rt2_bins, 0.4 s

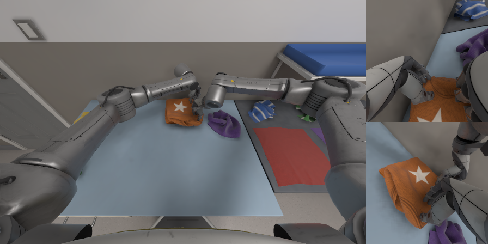R 643 -84 827, 0 0 -100, 95 32 0, 31, tips 15 27 134, 25 75 136, 7 75 136, -11 75 132. L 781 -72 834, -7 6 -100, -76 65 9, 32, tips 15 -26 134, 25 -75 135, 7 -75 135, -11 -75 131. Base. Head 0 48. Camera 136 -1 1341, 67 0 -75, 0 -100 0

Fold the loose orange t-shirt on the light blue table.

0 128 128 125 129 127 126 178 128 128 128 128 128 128 128 128 128 128 128 128 127 127 122 132 135 114 176 128 128 128 128 128 128 128 128 128 128 128 128 128 128 128 128 128
